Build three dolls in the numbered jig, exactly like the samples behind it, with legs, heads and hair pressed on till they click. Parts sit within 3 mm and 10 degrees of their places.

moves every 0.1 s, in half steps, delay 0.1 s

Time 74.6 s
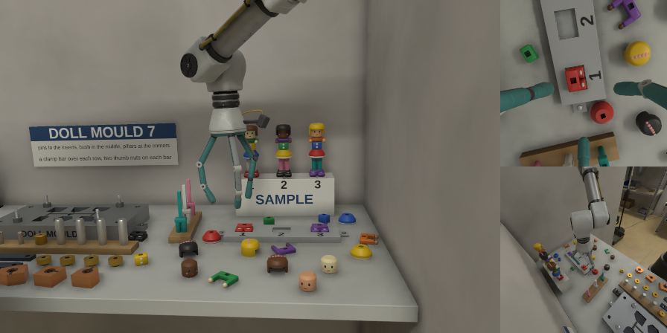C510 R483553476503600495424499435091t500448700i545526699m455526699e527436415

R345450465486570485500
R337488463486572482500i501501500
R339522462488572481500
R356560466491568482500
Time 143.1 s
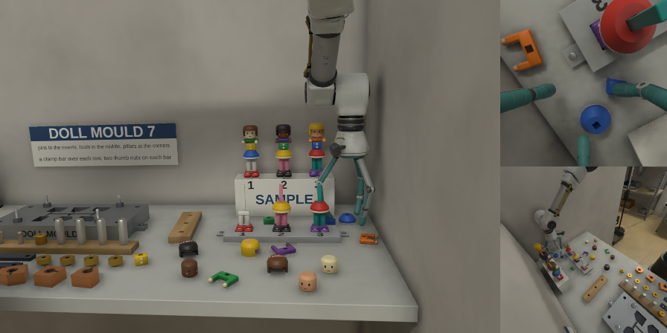C510 R555573487500600500459500591076t500456699i539523700m462522699e524443420

R498474496i500499500
R498474496
R498482496
hold
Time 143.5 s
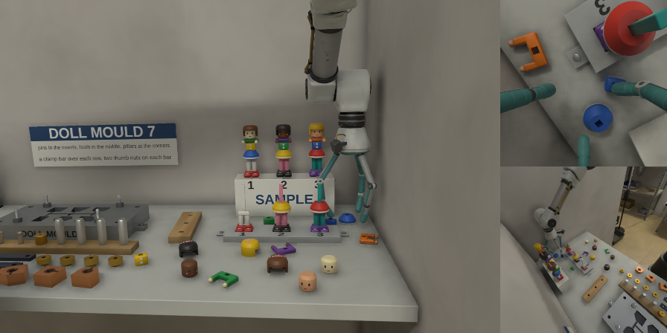C510 R556571486500600500459500591075t500456699i539522700m462522699e525441418

hold
hold
hold
R475488499502482499500t500505500i495498499m504497500
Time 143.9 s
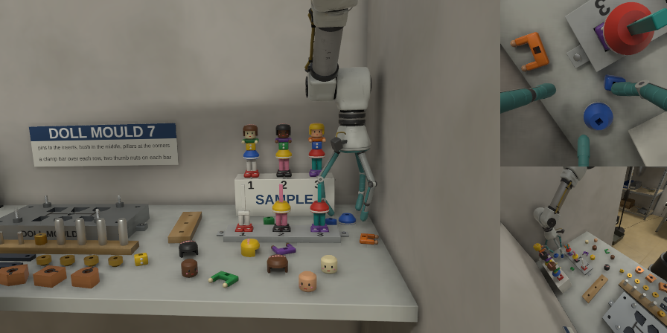C510 R556570487500600500459500591075t500456699i539522700m462522699e525441418

R451482501502464499500t500511500i490495499m509495500
R434484503500452500500t500512500i489494500m510494500
R435492500500452500500t500512500i490494500m510494500
R453500500500466500500t500510500i490495500m510494500
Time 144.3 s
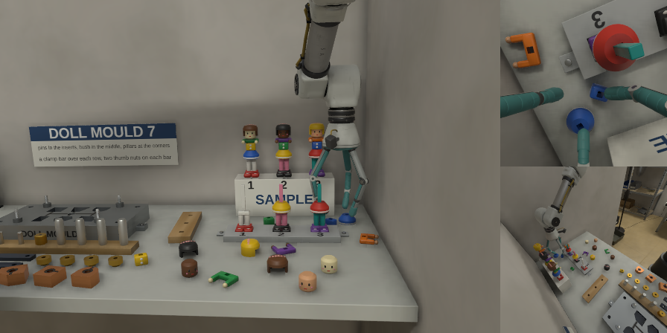C510 R547569487500600500440500580049t500470699i527515699m473516699e526438416

Rt500509498i489494498m511494498
R490498498500494500500t500501500i499500500m500500501
Rt500500501i500500501m500500501
R496496497t500512497i485491495m515491495
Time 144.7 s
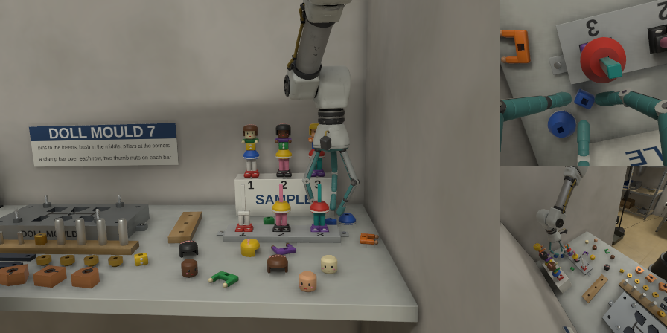C510 R544569488500600500433500575037t500475699i521512699m478512699e526438416

Rt500501500i499499500m501499500
R498502496500496500500m497502501
R500514496500488500500i509505503
R500528496500486500500
